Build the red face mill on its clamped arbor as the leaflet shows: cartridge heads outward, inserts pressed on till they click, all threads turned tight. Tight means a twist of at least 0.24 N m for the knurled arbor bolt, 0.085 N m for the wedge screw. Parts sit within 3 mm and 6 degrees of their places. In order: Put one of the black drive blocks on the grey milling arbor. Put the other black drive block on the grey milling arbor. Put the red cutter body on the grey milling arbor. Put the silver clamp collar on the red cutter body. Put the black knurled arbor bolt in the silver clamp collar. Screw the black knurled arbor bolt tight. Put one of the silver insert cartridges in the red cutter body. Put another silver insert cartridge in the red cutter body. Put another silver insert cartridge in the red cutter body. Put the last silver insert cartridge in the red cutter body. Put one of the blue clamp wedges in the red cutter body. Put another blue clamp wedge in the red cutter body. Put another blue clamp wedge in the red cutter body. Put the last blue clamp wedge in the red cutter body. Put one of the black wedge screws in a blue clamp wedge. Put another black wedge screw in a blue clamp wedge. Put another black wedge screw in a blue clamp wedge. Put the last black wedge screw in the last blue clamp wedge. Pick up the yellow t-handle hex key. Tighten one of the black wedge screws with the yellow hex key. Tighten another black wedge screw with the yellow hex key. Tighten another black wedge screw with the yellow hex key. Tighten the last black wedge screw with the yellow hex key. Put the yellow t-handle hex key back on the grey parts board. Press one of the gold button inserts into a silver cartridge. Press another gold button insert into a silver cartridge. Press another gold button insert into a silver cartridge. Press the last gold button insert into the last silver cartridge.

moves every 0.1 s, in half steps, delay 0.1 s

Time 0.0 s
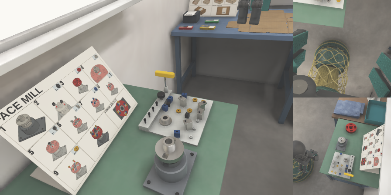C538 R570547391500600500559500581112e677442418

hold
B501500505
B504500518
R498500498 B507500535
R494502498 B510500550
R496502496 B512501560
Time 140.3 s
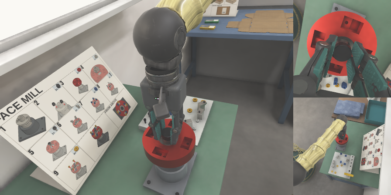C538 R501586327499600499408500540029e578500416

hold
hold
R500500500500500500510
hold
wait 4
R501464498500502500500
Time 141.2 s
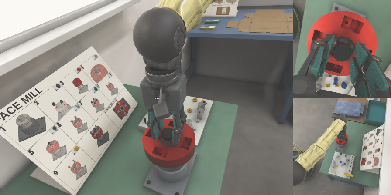C538 R501586327499600499408500540039e578500416

R504426501e516466498
R511404512500502500500e525460511
R521418528500504498500e532464523
R533474552e536482547
R545532570500504500493e536504568
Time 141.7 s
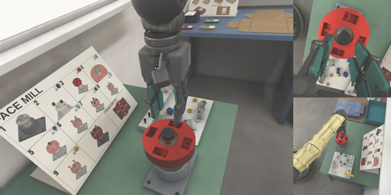C538 R504568331500600499409500542039e586491422

R549564579500506500500e536518576
R551570577e535522572
R550572573500504498500e534524568
R550572575501506498495e536526566
R551572577e538528565
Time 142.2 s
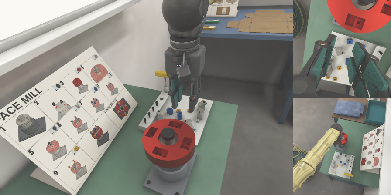C538 R517585352500600499411500546029e596497442

R548570575500504500500e539528563
R547568571500504500500e541528560
R544566564500504500500e536528551
R531562544e520528532
R515550521e504524516
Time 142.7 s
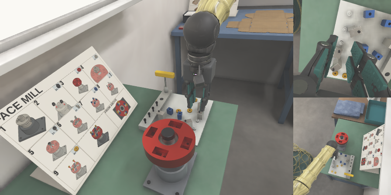C538 R530606372499600499413500549027e605505456

R505530505
hold
hold
hold
hold
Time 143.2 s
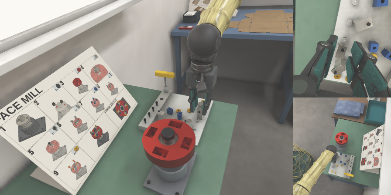C538 R531610373500600499413500549027e605507457

hold
hold
R500518500502502500500
R498536500
R498538499
R500528498
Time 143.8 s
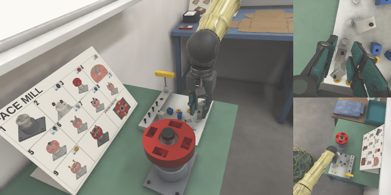C538 R530617373500600500413500550027e603509456

R502512500500500500500
R500502500e499510502
R500500500500500500472
hold
hold
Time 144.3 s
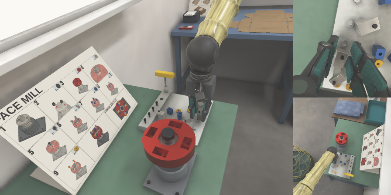C538 R531618373500600500413500550017e602510456

hold
hold
hold
R500470498
R500440498
R500410498e523464503
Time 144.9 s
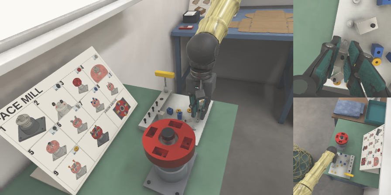C538 R530612373500600500413500550017e604507456

R499396496e525460500
R488392484e516454488
R476398467e498456472
R460418442e470464450
R449440421502498500500e449472432
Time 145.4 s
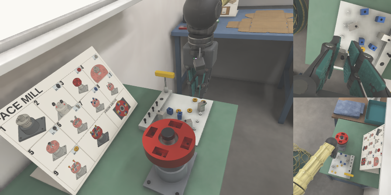C538 R526585366500600500413500550017e605496451

R442456411500496500500e439480422
R440462407e440486419
R439462407e442490417
R440462409500498502500e446494416
R440460409e449494413
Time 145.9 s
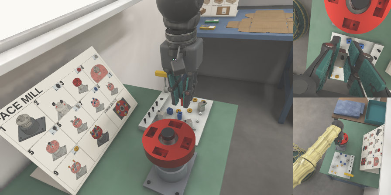C538 R509574341501600500412501548017e589492428

R440464411500498502500e453496412
R440464409e454500408
R442474411500496502500e456506408
R452514427e460520425
R467554448e464534449
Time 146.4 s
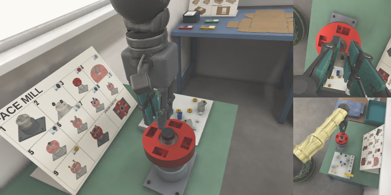C538 R494568317501600501411500546017e576494403

R482568477
R495560495
R500532502
R502510501
R502500501
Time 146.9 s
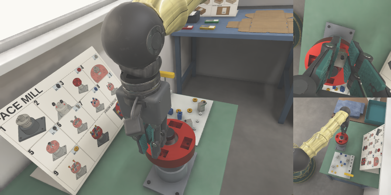C538 R492580314500600500411500546017e573499400

hold
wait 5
R500500500
R498502500
R498504500
R500508498
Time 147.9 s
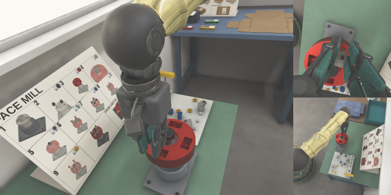C538 R492581314500600500411500546017e572499401

R500510498
R500510500
R500510500
R500510500
R500508500
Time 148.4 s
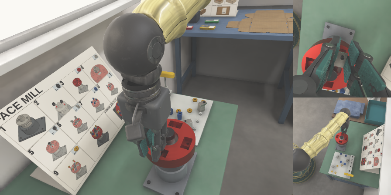C538 R492584314500600500411500546017e572501400

R500508500
R500510500e497512503
R500510500
R500510500
R500510500
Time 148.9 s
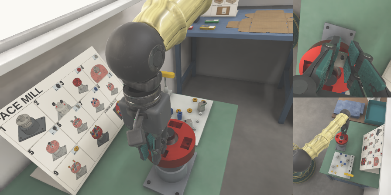C538 R492587314500600500411500546017e571503401

R500508500
R500504500
hold
hold
R500502500500500500510
R500502500500500500508
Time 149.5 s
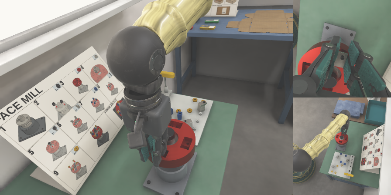C538 R492588314500600500411500546027e571503401

hold
hold
hold
hold
R500468500
R503436503500502500500
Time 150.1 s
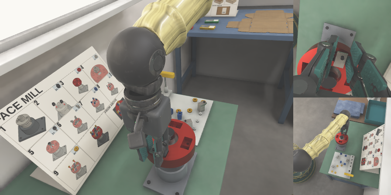C538 R492588314500600500411500546025e572502400

R512418516500510500500e523462517
R522426534500520500500
R531466565500532500500
R544508582500544498500e543474572
R549530587500548498500e543486578
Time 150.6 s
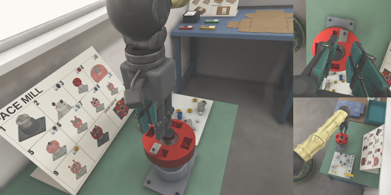C538 R497573324500600500422499562025e581492412

R547534588500548500500e544486574
R549532585500548500500e547486569
R549532585500548498500e548486565
R547536586500546498500e547488561
R546540584500546498500e547492559
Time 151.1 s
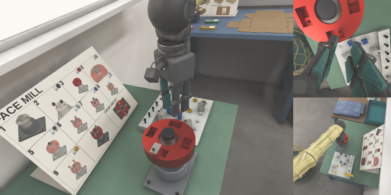C538 R511583351500600500462500592025e594488431

R541554573500540498500e536502547
R532570558502532500500e521514536
R518584535502520500500e498526519
R508588515e481534506
R503574503500502500500e477530499
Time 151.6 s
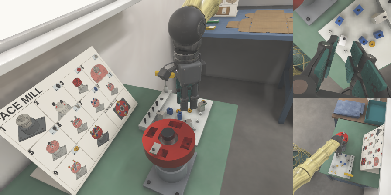C538 R518601364500600500486500599025e597493439

R502554500e483522496
R501528498
hold
R500498500
R500498500500500500503
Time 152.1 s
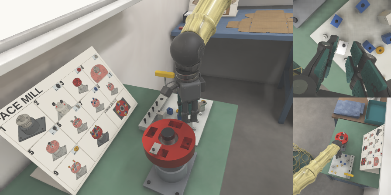C538 R519611364500600500486500599025e594496439

R500500500
hold
hold
hold
R500516500
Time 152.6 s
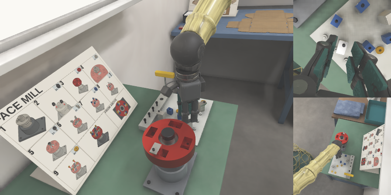C538 R519611364500600500486500599028e594496439

R500532498
R500536498
R500526500e490518500
R500512500
hold
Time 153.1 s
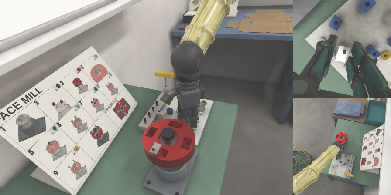C538 R519618364500600500486500599028e592499438

hold
R500500498500500500471
hold
R500500500
hold
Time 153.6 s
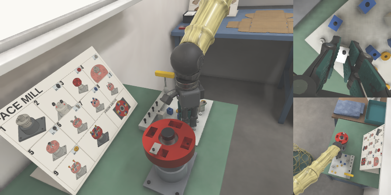C538 R518618364500600500486500599017e592499438

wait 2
R500476500
R500448500
R500420498e526464504
R501406498e530462507
R500398500e532458505
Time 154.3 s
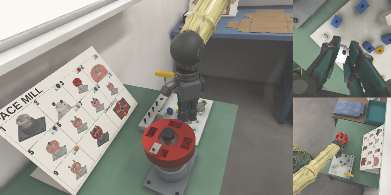C538 R518605364500600500486500599017e597492439

R497398495e526460498
R481404480500510500500e512462479
R465416463500522500500e492464459
R448446444501532498500e469476435
R433470431502540500500e452486419
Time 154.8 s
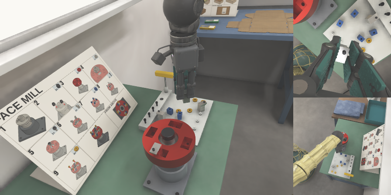C538 R512579357501600500501500600017e598482431

R428486426500544502500e447496412
R429488426500544502500e449498411
R432490429500544502500e453502412
R436494435499540502500e459506419
R457514455499526502500e469514446
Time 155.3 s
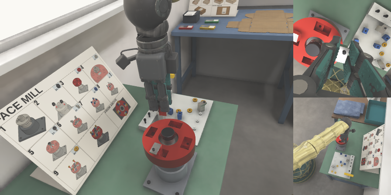C538 R495576339501600500537499593017e584483407

R479528478500514502500e480516474
R493522496e490510492
hold
R502500500
hold
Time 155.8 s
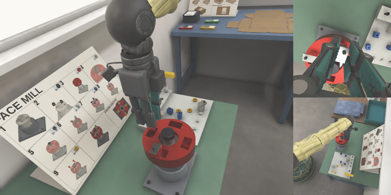C538 R490580334500600500546500589017e581485404

hold
hold
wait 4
R502502501
R502506501
R500508500
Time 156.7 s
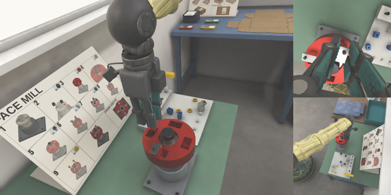C538 R490581335500600500546500589017e581485404

R500508500
R500510500
R502510500
R502510500
R500510500
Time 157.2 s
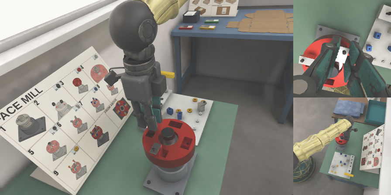C538 R490584335500600500546500589017e581486404

R500510500
R500510500
R502508500
R502508500
R500510500
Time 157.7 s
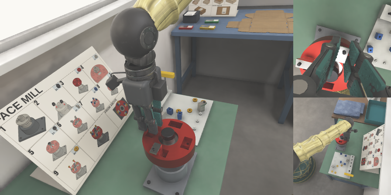C538 R490587335500600500546500589017e580487404

R500508500
hold
hold
R500502500500500500510
R500502500500500500508
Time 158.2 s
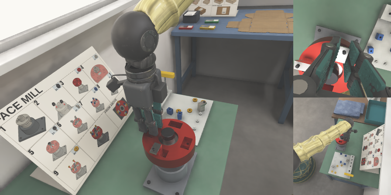C538 R490588335500600500546500589022e580488403

hold
hold
hold
hold
R500466500e507490504
R504434501500498500500e516478509
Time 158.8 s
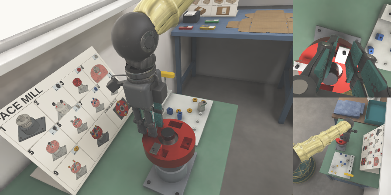C538 R490588335500600500546500589026e580487404

R518422516500492500500e530468522
R533438535500484500500e538468540
R547480553500474500500e539484563
R558528565500466498500e537502578
R562550572500464498500e535512582
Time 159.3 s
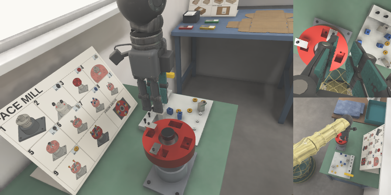C538 R498575343500600500532500595026e590481417

R564552571500464498500e537516582
R565550569500464500500e539518579
R563550569500464500500e538522577
R563550570501466498500e540524575
R563552569501466498500e541528573
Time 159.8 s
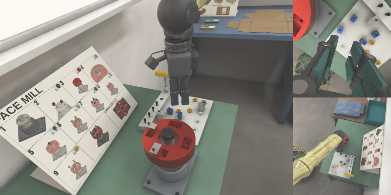C538 R515589363500600500498500600026e601487439

R563550568500464498500e545528570
R563550568500466498500e548526567
R560550566502468500500e547528563
R555548561502470500500e544530558
R538548538500480498500
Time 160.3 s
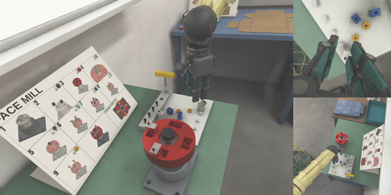C538 R532603382500600500466500594026e613494457

R518544516500490498500
R505526503
R500508500
hold
R500498500500500500503
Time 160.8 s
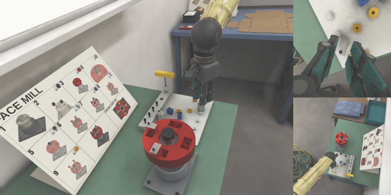C538 R536611386501600500459500591026e614497459

hold
hold
hold
R500518500
R500534500500500502500e487516499
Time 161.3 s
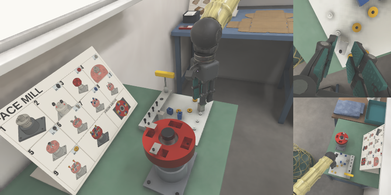C538 R536613386500600500459500591029e613498459

R500536498e488518501
R500524498500502502500e489512498
R502512500
R502504500
hold
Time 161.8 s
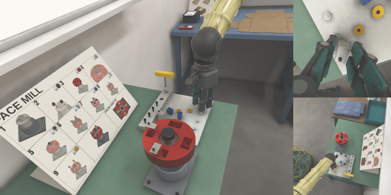C538 R536618386499600500460500592029e611500459

R500500500500500500471
hold
hold
hold
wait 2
R500474498
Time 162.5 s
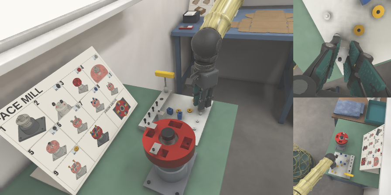C538 R536618386499600500460500592018e611500459

R497446497500498500500
R489424480502492500500e510472491
R479418462502486500500
R466426440500476498500
R456438424500470498500e458482452
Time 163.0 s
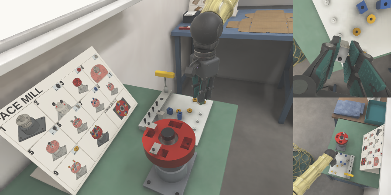C538 R531599378500600500450500587018e611493454

R454446418500468500500e451490450
R452446419500468502500e455488447
R453444421499468502500e456488444
R454444418500468500500e456492442
R454446418500466500500e455494441
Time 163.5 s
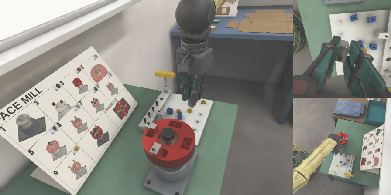C538 R519584356500600500426500568018e598490439

R454448418500466500500e455498441
R455458422500468500500
R459474431499472502500
R476506456499484502500
R492532483e481520490
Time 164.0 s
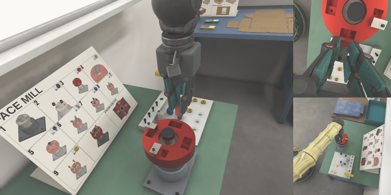C538 R509576338500600500411500546018e588490424

R500530498500498500500
hold
hold
hold
R500500502
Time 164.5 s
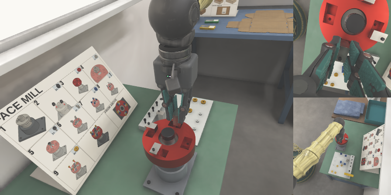C538 R508580337500600500411500545018e586492424

hold
hold
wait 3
R500500498
R501502496
R501506496
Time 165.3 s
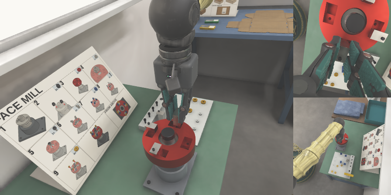C538 R508581337500600500411500545018e586492424

R500510498
R500510500
R502508500
R502510500
R502510500
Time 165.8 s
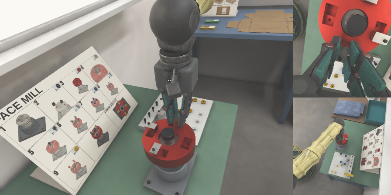C538 R509583337500600501411500545018e585493424

R501510498
R501508498
R500508498
R500510498
R500510500
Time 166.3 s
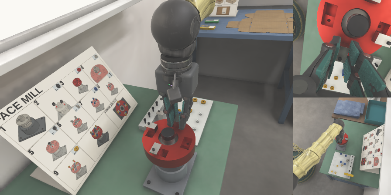C538 R509586337500600501411500545018e585494423

R500508500
R500504498
hold
hold
R500500500
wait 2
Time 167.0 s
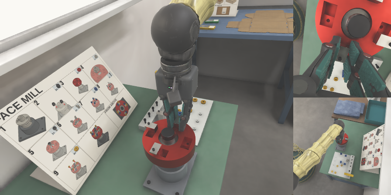C538 R508587337500600500411500545018e585494423

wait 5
R500500500500500500510
R500500500500500500508
hold
hold
hold
hold
R501468498
